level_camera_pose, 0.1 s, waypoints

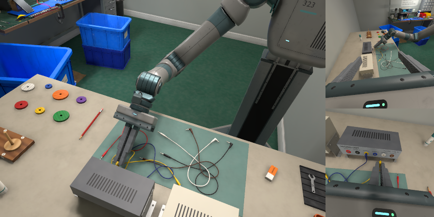R -90 580 376, -30 65 -70, -92 1 40, 6. L 344 285 209, -80 42 43, 43 -11 90, 128. Camera 629, 5 68 73, 100 -8 0
R477645344470565430408501540006 L586571302420542543543489590128

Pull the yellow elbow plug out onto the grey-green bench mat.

R474647344471580448413500549000
